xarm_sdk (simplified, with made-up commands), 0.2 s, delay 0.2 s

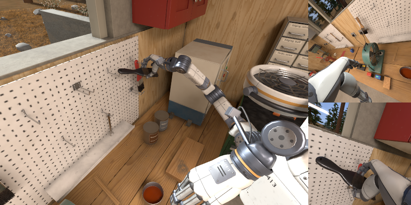R 390 -616 1425, 48 -36 -80, 15 -86 48, 45, tips 14 14 124, 23 74 125, 6 74 125, -10 42 56, -22 42 51. L 384 -15 1407, 0 0 -100, -100 0 0, 96, tips 15 12 123, 21 -106 124, 4 -106 125, -13 -107 122, -28 -104 102. Camera 546 123 1809, -22 -76 -61, -97 23 5
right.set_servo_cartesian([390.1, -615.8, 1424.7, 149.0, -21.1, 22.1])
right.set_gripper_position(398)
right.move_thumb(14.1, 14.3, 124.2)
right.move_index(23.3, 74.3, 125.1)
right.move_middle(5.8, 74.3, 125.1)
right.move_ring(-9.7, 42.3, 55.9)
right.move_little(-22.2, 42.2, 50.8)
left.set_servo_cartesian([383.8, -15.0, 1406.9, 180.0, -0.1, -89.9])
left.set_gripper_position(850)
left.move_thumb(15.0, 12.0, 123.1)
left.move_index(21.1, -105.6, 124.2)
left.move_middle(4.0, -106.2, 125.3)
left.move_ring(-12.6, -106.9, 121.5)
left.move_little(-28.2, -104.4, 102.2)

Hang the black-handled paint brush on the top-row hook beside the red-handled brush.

right.set_servo_cartesian([393.7, -619.5, 1412.2, 148.9, -21.2, 22.1])
right.set_gripper_position(267)
right.move_thumb(17.3, 47.5, 116.0)
right.move_index(21.8, 58.1, 121.3)
right.move_middle(6.0, 57.8, 120.1)
right.move_ring(-9.9, 41.8, 56.6)
right.move_little(-21.9, 42.2, 50.7)
left.set_servo_cartesian([383.7, -15.0, 1407.0, 180.0, -0.1, -89.9])
